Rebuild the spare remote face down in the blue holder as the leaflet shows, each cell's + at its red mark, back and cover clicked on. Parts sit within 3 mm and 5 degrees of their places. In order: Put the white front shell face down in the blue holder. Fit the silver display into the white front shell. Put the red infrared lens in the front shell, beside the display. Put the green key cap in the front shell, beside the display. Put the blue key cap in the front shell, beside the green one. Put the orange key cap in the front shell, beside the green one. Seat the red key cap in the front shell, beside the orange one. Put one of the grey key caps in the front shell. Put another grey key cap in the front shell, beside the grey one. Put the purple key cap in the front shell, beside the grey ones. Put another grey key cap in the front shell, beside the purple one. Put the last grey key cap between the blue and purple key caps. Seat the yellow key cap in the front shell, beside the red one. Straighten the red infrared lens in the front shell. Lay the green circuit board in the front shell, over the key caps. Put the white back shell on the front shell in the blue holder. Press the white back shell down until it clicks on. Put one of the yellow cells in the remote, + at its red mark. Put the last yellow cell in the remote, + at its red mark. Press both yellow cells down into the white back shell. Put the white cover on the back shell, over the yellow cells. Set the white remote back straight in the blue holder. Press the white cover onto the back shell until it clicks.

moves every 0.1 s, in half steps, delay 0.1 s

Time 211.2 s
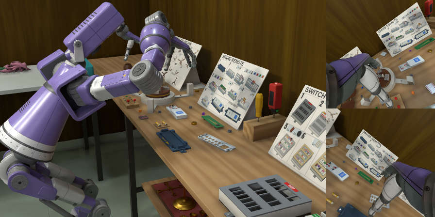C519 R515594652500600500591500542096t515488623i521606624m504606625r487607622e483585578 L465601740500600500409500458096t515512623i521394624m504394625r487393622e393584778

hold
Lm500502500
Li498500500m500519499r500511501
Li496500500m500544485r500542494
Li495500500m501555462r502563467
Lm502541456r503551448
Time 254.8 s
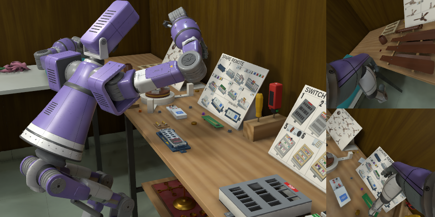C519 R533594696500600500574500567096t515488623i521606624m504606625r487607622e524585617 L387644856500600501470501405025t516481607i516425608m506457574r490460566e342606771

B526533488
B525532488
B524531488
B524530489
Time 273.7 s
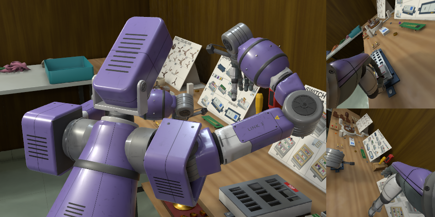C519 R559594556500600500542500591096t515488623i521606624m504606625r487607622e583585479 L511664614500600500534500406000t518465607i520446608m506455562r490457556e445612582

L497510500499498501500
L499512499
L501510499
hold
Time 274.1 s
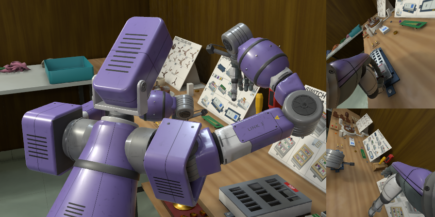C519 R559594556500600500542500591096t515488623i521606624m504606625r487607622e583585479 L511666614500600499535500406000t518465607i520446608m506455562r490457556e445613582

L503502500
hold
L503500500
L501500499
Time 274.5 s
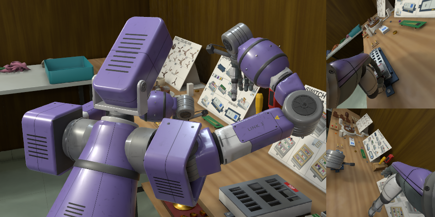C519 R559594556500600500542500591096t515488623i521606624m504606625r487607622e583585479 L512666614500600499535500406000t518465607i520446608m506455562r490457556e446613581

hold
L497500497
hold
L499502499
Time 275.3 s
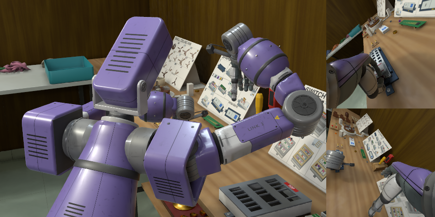C519 R559594556500600500542500591096t515488623i521606624m504606625r487607622e583585479 L512667613500600500535500406000t518465607i520446608m506455562r490457556e445613581

L500506500
hold
hold
L500502500i500505498
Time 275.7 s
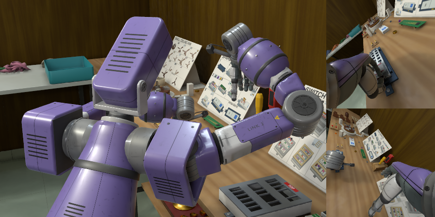C519 R559594556500600500542500591096t515488623i521606624m504606625r487607622e583585479 L512667613500600500535500406000t518465607i520446607m506455562r490457556e445613581

L501500501
L501496501500502500500
L503494503
hold
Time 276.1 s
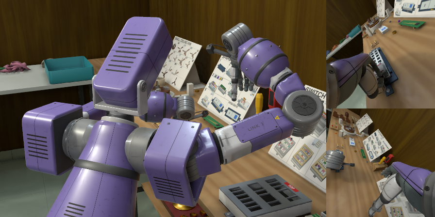C519 R559594556500600500542500591096t515488623i521606624m504606625r487607622e583585479 L512666614500600500534500406000t518465607i519446607m506455562r490457556e446613581

L503500500
hold
L500500497
L497500497
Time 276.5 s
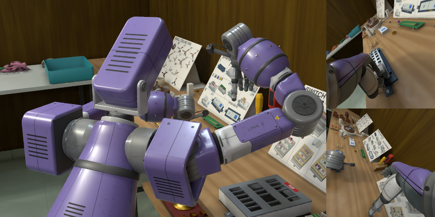C519 R559594556500600500542500591096t515488623i521606624m504606625r487607622e583585479 L512666614500600500534500406000t518465607i519446608m506455562r490457556e446613581

L496500498
hold
L499502499
L501504499
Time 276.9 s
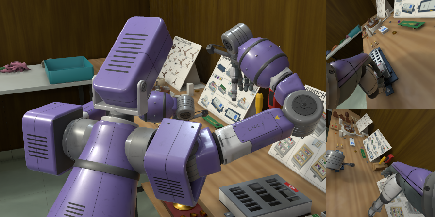C519 R559594556500600500542500591096t515488623i521606624m504606625r487607622e583585479 L512666613500600500534500406000t519465607i519446607m506455562r490457556e445613581

L500506500
L501506501
hold
L500504500t500492495i501504498
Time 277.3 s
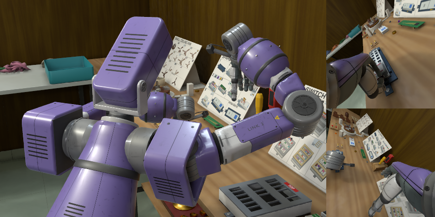C519 R559594555500600500542500591096t515488623i521606624m504606625r487607622e583585479 L512667613500600500534500406000t518465607i519446607m506455562r490457556e446614581

hold
hold
L500502500t500494497i500503499
L499500501t500498499i500501500
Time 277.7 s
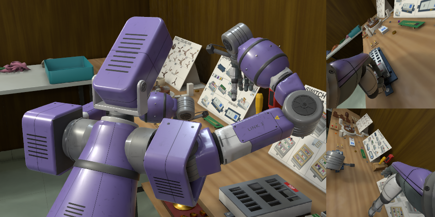C519 R559594556500600500542500591096t515488623i521606624m504606625r487607622e583585479 L512667613500600500534500406000t518465607i519446607m506455562r490457556e446614581

Lt500501500i500499500
L500500500500498500500t500502500
Lt500503500i500497500
Lt500503500
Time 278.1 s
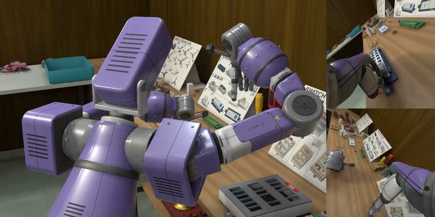C519 R559594556500600500542500591096t515488623i521606624m504606625r487607622e583585479 L512667613500600500535500406002t518467607i519445607m506455562r490457556e446614581

Li499496500
hold
Li499497500
hold
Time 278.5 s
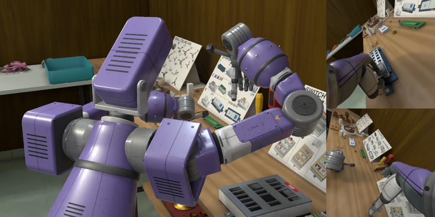C519 R559594556500600500542500591096t515488623i521606624m504606625r487607622e583585479 L512667613500600500535500406005t518468607i518441607m506455562r490457556e446614581

hold
hold
Li500500501
hold
Li501500501
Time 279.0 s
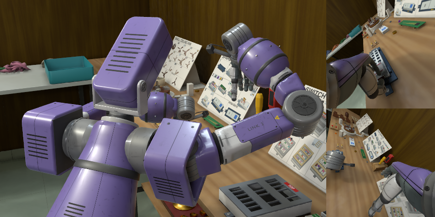C519 R559594556500600500542500591096t515488623i521606624m504606625r487607622e583585479 L512667613500600500535500406006t518468607i518441607m506455562r490457556e446614581

hold
Li501500500
hold
hold
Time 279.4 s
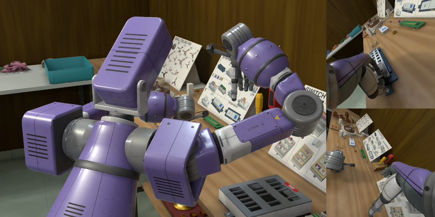C519 R559594556500600500542500591096t515488623i521606624m504606625r487607622e583585479 L512667613500600500535500406005t518468607i520441607m506455562r490457556e446614581

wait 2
Li499500500
Ri499500500m500493500r500499500 Li499501500
Ri497500500m500467494r500480501
Ri495500500m501445473r501448487
Ri495500500m502449457r502437457
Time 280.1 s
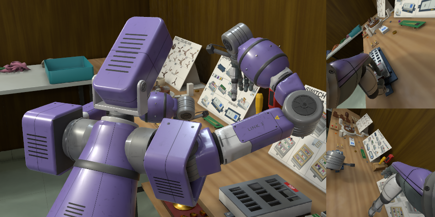C519 R559594556500600500542500591092t515488623i519606624m504584623r487594623e583585479 L512667613500600500535500406005t518468607i519442607m506455562r490457556e446614581

Rm502472461r502458447
Rm501492478r502486461
Rm500498492r501499487 Li500499500
Rm500500495r500500495
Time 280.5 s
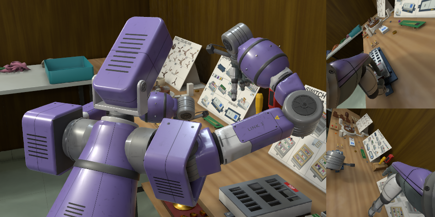C519 R559594556500600500542500591072t515488623i515605624m506544579r490540570e583585479 L512667613500600500535500406005t518468607i519442607m506455562r490457556e446614581

hold
Rr500501497
hold
Li500500501
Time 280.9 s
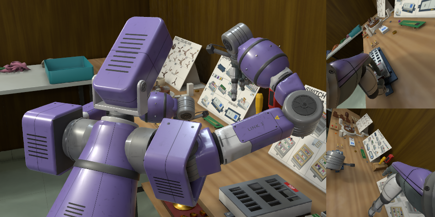C519 R559594556500600500542500591072t515488623i515605624m506544575r490540566e583585479 L512667613500600500535500406005t518468607i519442607m506455562r490457556e446614581

hold
Rt500503501i500491502
Rt500509502i500486502 L500496500
R500504503t500511501i500484497 L499486501
R494514511500498500500t500511500i500488492 L497464500500502500500t500499500i500498500m500501502r500501502
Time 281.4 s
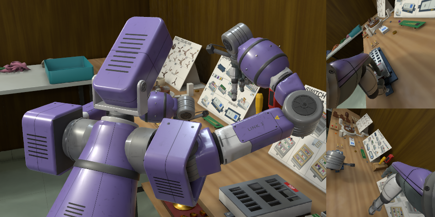C519 R559594556500600500542500591057t515496625i515591625m506544575r490540566e583585479 L512665613500600500535500406005t518468607i519442608m506455562r490457556e446613581

R484530525500494500500t500509498i500489486 L492446499500506500500m500502507r500501505
R473556545500490500500t500509493i501489486 L475428498500512500500m500502507r500501505e462458512
R462576563500488500500t500512485i501490491 L451424498500516500500m500501507r500501505e434454516
R456590574500486500500t500511484i501491496 L418438501500520500500t499500500i499499500m500500505r500501505e400466516
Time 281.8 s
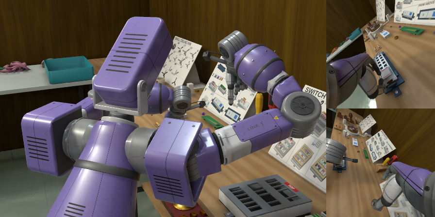C519 R554604564500600500536500593035t516510618i516576609m506544575r490540566e583588484 L507652613500600501528501404004t518467607i519440608m506457570r490458561e438606584

R454594578500484500500t501511489i501494499 L392462505497522500500m500499504r500501504e372480512
R453598579501482501500t501510495i501495499 L371484508497522500500r500501503
R454598578501484501500t502510499i501495500 L362498510499522501500
R456592574503484500500t500504500i500499500m500500499 L358500511500522500500m500500501
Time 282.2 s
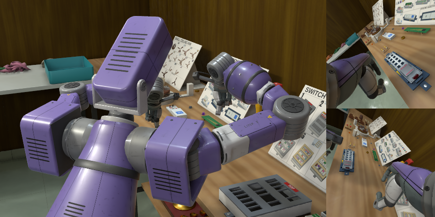C519 R545624580500600499525501597018t517523607i517568608m506544575r490540566e581595496 L482647615500600500512500401005t517468607i518439608m506456574r490460566e409604584

R460582567501486499500t500503499i501494498m500500498r500500499 L358500511499522501500e344502453
R470562551500490500500t499497500i500498500m501500500r500499500 L359500510499520501500e352498438
R481540533501494501500t500502500m500500501r500500501 L362500504499520501500
R492518515503496500500t501503500m500500501r500500501 L369496488500522500500
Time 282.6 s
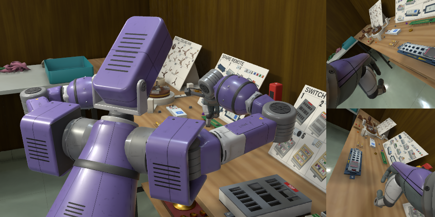C519 R538638591500600499518501598015t516524607i518565607m506544574r490540566e577601505 L453647617500600500497500400005t517468607i518439608m507456574r490460566e379605572

Rt501504500 L372494469499524499500
Rt501506497i501493497m500500499r500500499 L376488447499524499500
Rt501513494i502486493m500500497r500500497 L381486432499524501500
Rt500502499i500498499m500500499r500500499 L384486423499524501500
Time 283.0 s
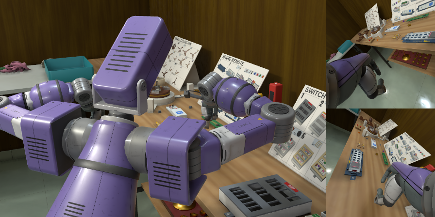C519 R538638592500600500517500599004t518532604i519559605m506544573r490540565e577602506 L427645607500600501479501402005t517468607i518439608m507456574r490460566e355606548

Rt500496502i499506503m500500501r500500501 L386486422499524501500e432514344
L385486421497524500500
L387486421499526499500
L389486422497524500500e488526350
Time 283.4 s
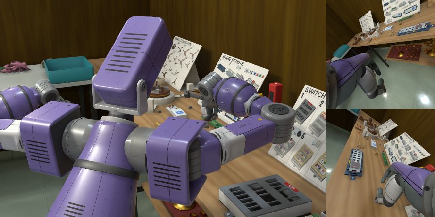C519 R538638592500600500517500599010t518529606i518564608m506544574r490540566e577602506 L403642591500600501462501408005t517468607i518439608m507456574r490460566e344608514

L399486431497522500500e503528380
Re500496500 L424490450497516500500e506524420
L448494466497512500500
L475496484
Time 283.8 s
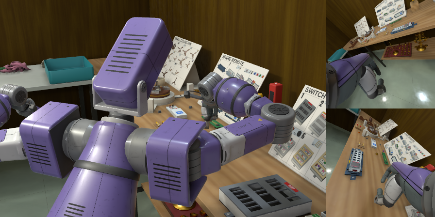C519 R538638592500600500517500599011t518529606i518565608m506544574r490540566e577601506 L387640579500600501451501413005t517468607i518439608m507456574r490460566e344613495

L490500495
hold
hold
hold
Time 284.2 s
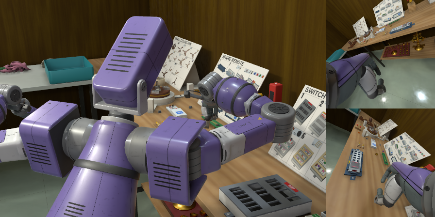C519 R538638592500600500517500599011t518529606i518565608m506544574r490540566e577601506 L386640579500600500450500413005t517468607i518439608m507456574r490460566e345614494

B501501500
B502503500
B503504499
B504506499
B505508498
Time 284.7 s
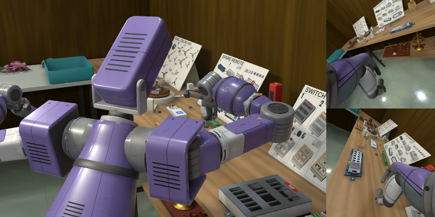C519 R538638593500600500517500599011t518529606i518565608m506544574r490540566e576601507 L385640580500600499450500413005t517468607i518439608m507456574r490460566e344614496

B506510498
B507511498
B508513498
B509514498
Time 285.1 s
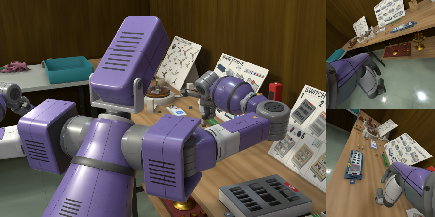C519 R536638597500600500517500598011t518529606i518565608m506544574r490540566e573601511 L383640585500600499449500414005t517468607i518439608m507456574r490460566e341614501

B510516497
B511518497
B512519496
B513521496
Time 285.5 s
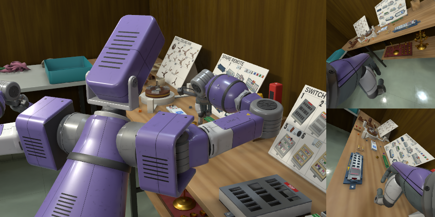C519 R532638603500600500518500598011t518529606i518565608m506544574r490540566e569601517 L380639592500600499449500414005t517468607i518439608m507456574r490460566e337614509

B514522496
B515523496
B516524496
B517526495
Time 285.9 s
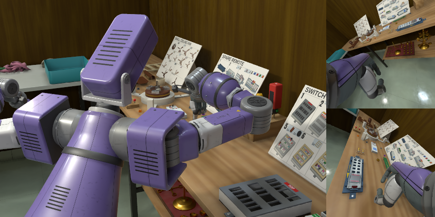C519 R528638611500600500519500598011t518529606i518565608m506544574r490540566e563601525 L375639602500600499448500415005t517468607i518439608m507456574r490460566e331614520

B518528495
B519530495
B519530495
B520531494
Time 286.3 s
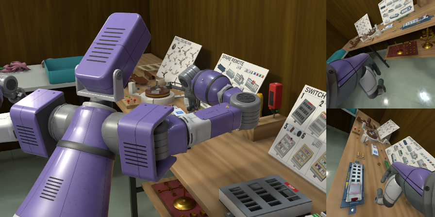C519 R522638622500600500521500598011t518529606i518565608m506544574r490540566e557601535 L370640615500600499447500415005t517468607i518439608m507456574r490460566e324614534

B521533494
B522534494
B523534494
B524536493
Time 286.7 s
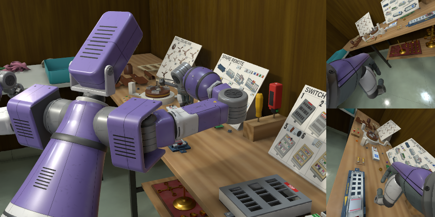C519 R516638634500600500522500597011t518529606i518565608m506544574r490540566e549601548 L364640630500600499445500416005t517468607i518439608m507456574r490460566e317614551

B524537493
B524537493
B524538493
B525539493
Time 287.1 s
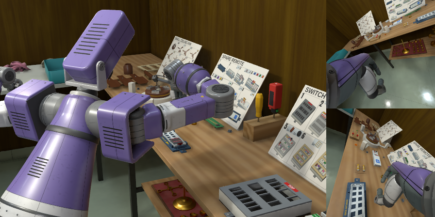C519 R510638649500600500524500597011t518529606i518565608m506544574r490540566e541601561 L357640648500600499443500418005t517468607i518439608m507456574r490460566e309614569

B526541493
B527541493
B526541493
B527542492
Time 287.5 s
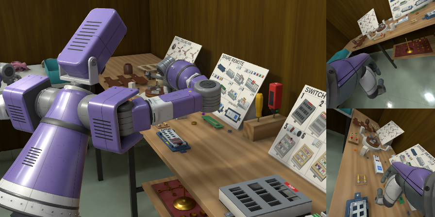C519 R503638664500600500526500596011t518529606i518565608m506544574r490540566e532601576 L351640666500600499442500419005t517468607i518439608m507456574r490460566e300614589

B527543492
B527542492
B527542493
B528543492
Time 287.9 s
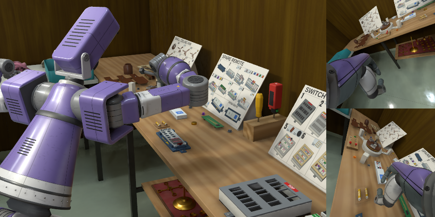C519 R497638681500600500529500596011t518529606i518565608m506544574r490540566e523601592 L344640686500600499440500420005t517468607i518439608m507456574r490460566e292614610

B528543492
B528543492
B529544492
B528543493
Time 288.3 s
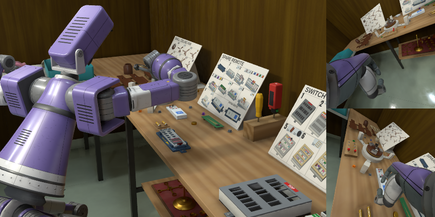C519 R490638698500600500531500595011t518529606i518565608m506544574r490540566e515601609 L338639707500600499438500421005t517468607i518439608m507456574r490460566e284614632

B527542493
B527542492
B527542492
L501500499 B528543492
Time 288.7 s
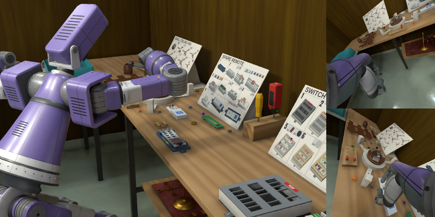C519 R484638715500600500533500594011t518528606i518565608m506544574r490540566e507601626 L332639727500600499436500423005t517468607i518439608m507456574r490460566e276613654

B527541493
B526541493
B526541493
B526540493
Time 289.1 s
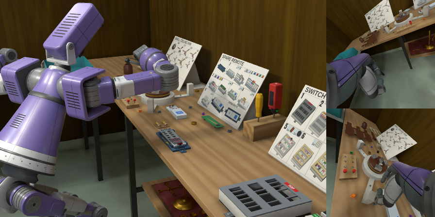C519 R479638732500600500535500594011t518528606i518565608m506544574r490540566e500601642 L327640747500600499435500424005t517468607i518439608m507456574r490460566e269613674

B526540493
B525539493
B525538493
B524537493
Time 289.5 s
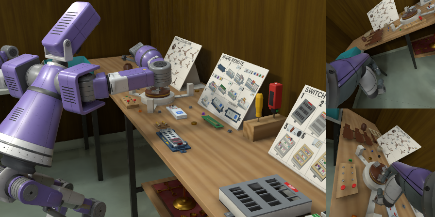C519 R474638748500600500537500593011t518528606i518565608m506544574r490540566e493601657 L322640766500600499433500426005t517468607i518439608m507456574r490460566e263613695

B523536493
B523536493
B522534494
B522534494
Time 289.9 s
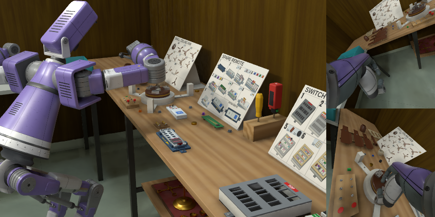C519 R470638762500600500539500592011t518528606i518565608m506544574r490540566e487601671 L318640784500600499432500427005t517468607i518439608m507456574r490460566e258613713

B521532494
B520531494
B519529495
B518529495
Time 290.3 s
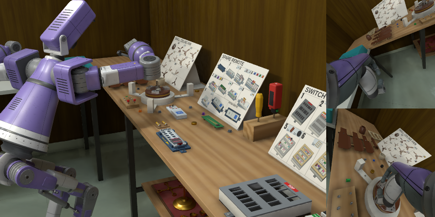C519 R466638775500600500540500592011t518529606i518565608m506544574r490540566e482601684 L315640800500600499431500428005t517468607i518439608m507456574r490460566e254614730

B517527495
B516526495
B515524496
B515523496
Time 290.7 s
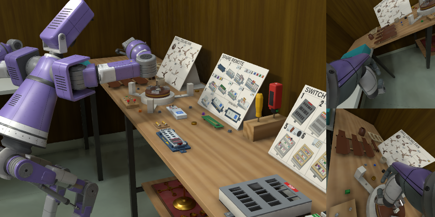C519 R463638787500600500541500591011t518528606i518565608m506544574r490540566e478601694 L313640813500600499430500429005t517468607i518439608m507456574r490460566e251614743

B514521496
B513520497
B511518497
B511517497
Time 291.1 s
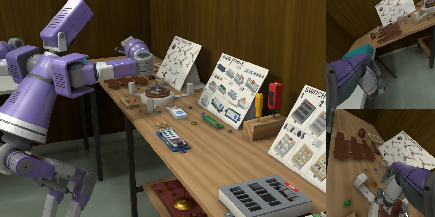C519 R461638795500600500542500591011t518528606i518565608m506544574r490540566e475601703 L311640823500600499429500430005t517468607i518439608m507456574r490460566e248614754

B510515497
B509514498
B507512498
B506510498
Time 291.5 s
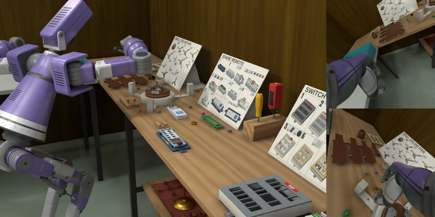C519 R460638801500600500543500590011t518528606i518565608m506544574r490540566e473601708 L310640830500600499428500430005t517468607i518439608m507456574r490460566e247614761

B506508498
B505507499
B503505499
B502503499
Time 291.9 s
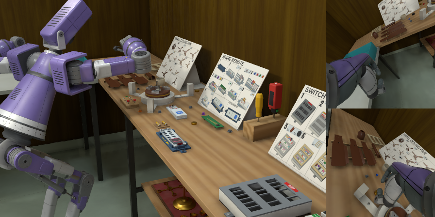C519 R459638805500600500543500590011t518529606i518565608m506544574r490540566e472601711 L309640834500600499428500431005t517468607i518439608m507456574r490460566e246614765

hold
hold
hold
hold
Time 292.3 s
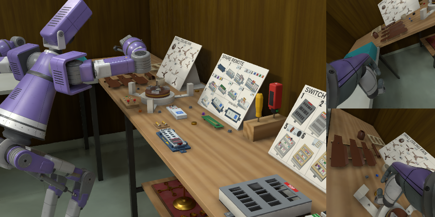C519 R459638805500600500544500590011t518528606i518565608m506544574r490540566e472601711 L309640835500600499428500431005t517468607i518439608m507456574r490460566e246614765

hold
R496500501500500503500
R490500504502502509500
R481498506505504514500e500500500
